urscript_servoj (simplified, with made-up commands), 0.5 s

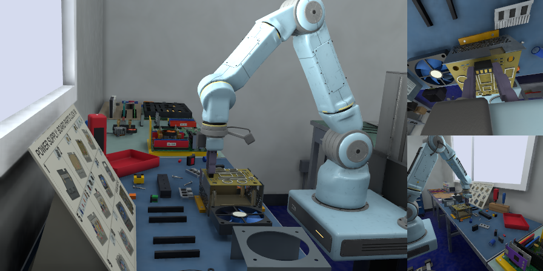R joints 1 22 16 116 -22 50 7, 485 89 108, 0 0 -100, 0 -100 0, 29. Torso joints 458. Base. Camera 693 1067 411, -18 -96 -21, -98 17 6
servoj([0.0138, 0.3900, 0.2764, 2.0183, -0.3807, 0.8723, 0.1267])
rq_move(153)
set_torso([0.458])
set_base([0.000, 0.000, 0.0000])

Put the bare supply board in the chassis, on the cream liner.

servoj([0.0057, 0.4234, 0.2674, 2.0402, -0.3793, 0.8094, 0.1504])
rq_move(255)
